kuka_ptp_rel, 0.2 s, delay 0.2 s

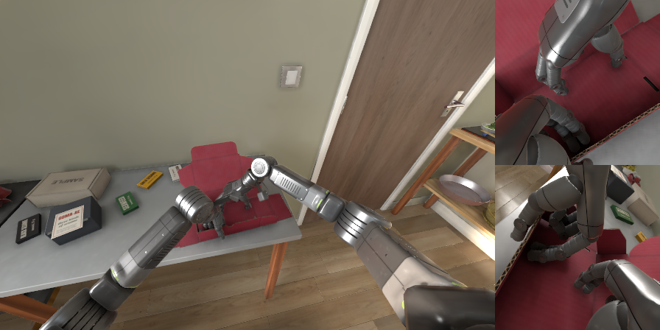R joints 56 26 -56 73 81 -68 -51, 533 -81 816, 3 0 -100, 15 99 1, 80, tips 12 -1 124, 23 93 125, 6 94 125, -10 41 65, -21 40 58. L joints 43 11 -52 97 30 -94 60, 442 -21 820, -31 -20 -93, -95 2 32, 14, tips 15 -29 124, 24 -59 125, 6 -57 124, -10 -40 66, -22 -39 60. Torso joints 289. Base. Head -14 37. Camera 95 -21 1391, 75 -19 -63, -24 -97 1

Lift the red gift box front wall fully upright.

R: GRIP(78.5)
L: GRIP(6.6)
L: SET_index({index_x 0.0, index_y 1.8, index_z 0.1})
L: SET_middle({middle_x -0.1, middle_y 2.8, middle_z 0.1})
